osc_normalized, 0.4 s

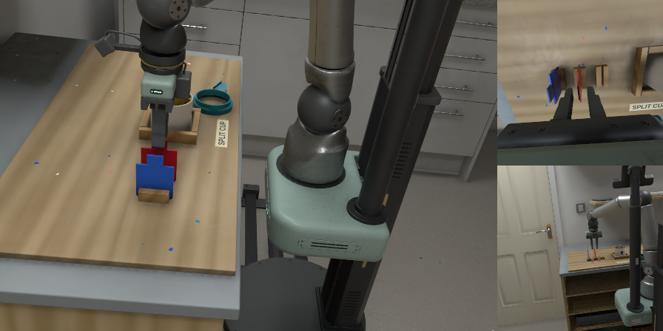R 362 281 106, 0 0 -100, 0 -100 0, 23. Camera 267 1041 569, -6 -83 -55, -99 0 12

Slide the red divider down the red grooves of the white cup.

[-0.001, -0.001, -0.056, 0.000, 0.000, 0.000, 0.59]
